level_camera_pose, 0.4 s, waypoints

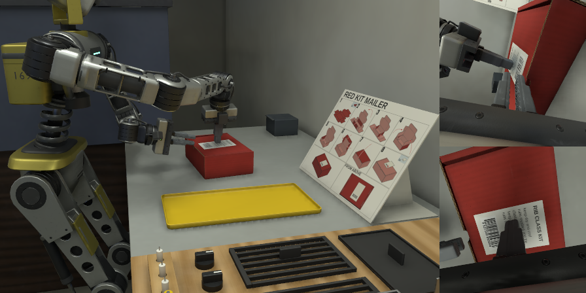R -10 372 1354, -7 97 22, 95 0 32, 0. L -99 363 1316, 93 21 31, -20 98 -7, 10. Base. Camera 465, 0 28 96, 100 1 0
R497593588493597522595500532000 L475591579593521531480598493010 B500500500

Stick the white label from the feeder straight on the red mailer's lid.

R496592588493597522595500532000
